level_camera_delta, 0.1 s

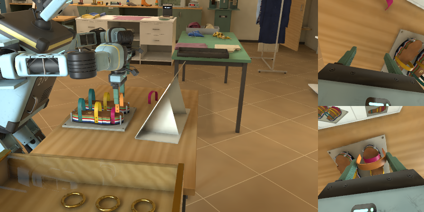R -175 499 1412, 0 100 0, -16 0 -99, 85. L -178 478 1759, 0 100 -1, -11 -1 -99, 81. Base. Camera 636, 1 35 93, 100 -2 0

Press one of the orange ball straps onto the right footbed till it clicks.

R471488504500500500489 L500500500 B500500500
